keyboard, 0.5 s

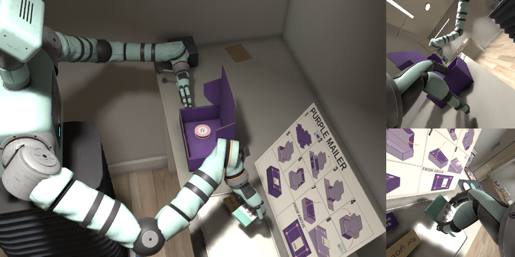R 159 1008 576, 0 100 0, 65 0 -76, 50, tips 13 8 105, 18 70 106, 3 71 105. L -30 1055 1047, 14 83 -54, -19 56 81, 81, tips 13 10 103, 18 -91 103, 3 -90 105. Base. Camera 1956, 0 75 66, 100 0 0

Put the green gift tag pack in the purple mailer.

R> a38 r6 w42 q20 x15 L> x8
